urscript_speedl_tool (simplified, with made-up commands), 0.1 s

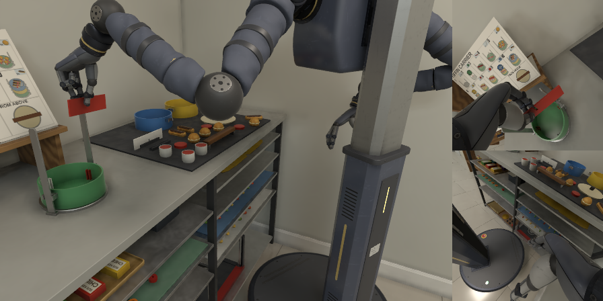R 458 443 1129, 15 92 -36, -97 21 12, 96, tips 15 -12 123, 21 106 124, 4 106 125, -13 107 122, -28 104 102. L -356 197 792, -4 100 -7, 94 1 -34, 0, tips 15 -38 124, 24 -55 126, 6 -52 125, -10 -41 59, -21 -40 53. Base. Camera 1253, 0 39 92, 100 0 0

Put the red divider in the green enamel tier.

right: speedl(in_tool([0.000, 0.000, 0.000, 0.00, 0.00, 0.00]), a=5)
right: rq_move(0)
right: set_thumb([0.000, 0.000, 0.000])
right: set_index([0.000, 0.000, 0.000])
right: set_middle([0.000, 0.000, 0.000])
right: set_ring([0.000, 0.000, 0.000])
right: set_little([0.000, 0.000, 0.000])
left: speedl(in_tool([-0.191, -0.090, -0.039, 0.04, -0.03, -0.11]), a=5)
left: rq_move(255)
left: set_thumb([0.000, 0.000, 0.000])
left: set_index([0.000, 0.000, 0.000])
left: set_middle([0.000, 0.000, 0.000])
left: set_ring([0.000, 0.000, 0.000])
left: set_little([0.000, 0.000, 0.000])
set_base([0.000, 0.000, 0.00])
